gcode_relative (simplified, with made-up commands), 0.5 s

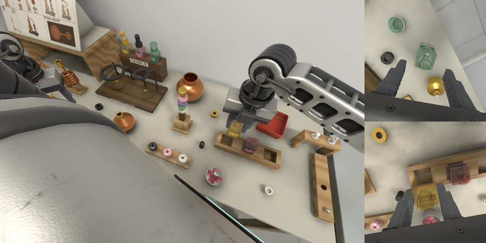R 379 52 118, 0 0 -100, 26 -96 0, 36. L 109 567 103, 0 1 -100, -87 49 0, 59. Base. Head 37 57. Camera 96 42 501, 43 33 -84, 60 -80 0

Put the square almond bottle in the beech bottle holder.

T1 G91 G1 X-3.7 Y2.5 Z-24.2 A-0.2 B-0.1 C-0.3 S30.3
